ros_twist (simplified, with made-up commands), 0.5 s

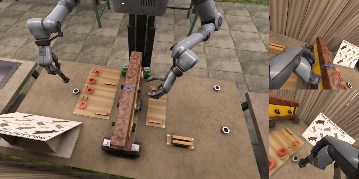R 423 -413 197, 0 6 -100, 99 15 1, 14, tips 17 33 123, 25 65 125, 6 63 124, -13 42 57. L 473 105 215, 0 -87 -49, -96 -14 25, 54, tips 17 -12 124, 27 -82 125, 6 -82 124, -13 -40 67. Base. Camera 840 87 795, -51 -8 -86, -15 99 0

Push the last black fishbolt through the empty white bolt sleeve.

right_twist: {linear: {x: 0.093, y: 0.192, z: 0.093}, angular: {x: 0.10, y: 0.00, z: -0.08}}
right_gripper: {position: 0.000}
right_thumb: {thumb_x: 0.000, thumb_y: 0.000, thumb_z: 0.000}
right_index: {index_x: 0.000, index_y: 0.000, index_z: 0.000}
right_middle: {middle_x: 0.000, middle_y: 0.000, middle_z: 0.000}
right_ring: {ring_x: 0.000, ring_y: 0.000, ring_z: 0.000}
left_twist: {linear: {x: 0.087, y: -0.009, z: 0.095}, angular: {x: -0.56, y: -0.50, z: -0.19}}
left_gripper: {position: 0.054}
left_thumb: {thumb_x: 0.000, thumb_y: 0.000, thumb_z: 0.000}
left_index: {index_x: 0.000, index_y: 0.000, index_z: 0.000}
left_middle: {middle_x: 0.000, middle_y: 0.000, middle_z: 0.000}
left_ring: {ring_x: 0.000, ring_y: 0.000, ring_z: 0.000}
cmd_vel: {linear: {x: 0.000, y: 0.000}, angular: {z: 0.000}}
